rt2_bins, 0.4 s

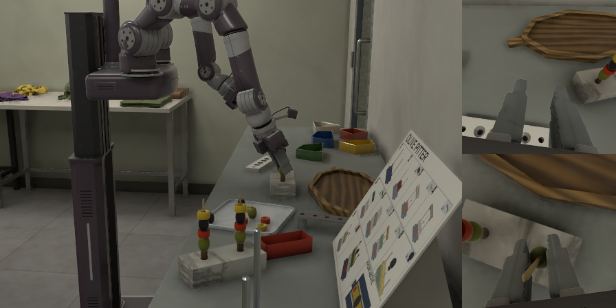R 481 -375 941, 43 19 -88, 41 -91 0, 20. L 428 -104 1050, 74 -35 -57, -44 -90 -1, 28. Base. Camera 310 -1877 1347, 1 97 -24, 100 -1 0

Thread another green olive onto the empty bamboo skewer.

0 128 128 130 128 127 128 159 128 128 128 128 128 128 180 128 128 128
